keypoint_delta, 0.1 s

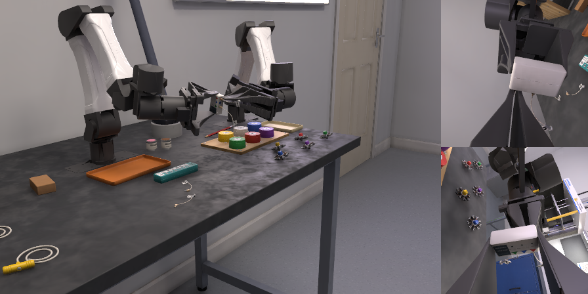R -24 200 1094, 94 11 34, 17 -97 -15, 49. L 10 190 1079, -71 -4 -70, -16 98 11, 4. Camera 1165, 0 28 96, 100 2 0

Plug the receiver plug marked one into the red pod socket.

R500500500501496499499505501 L500500500498513502503484498
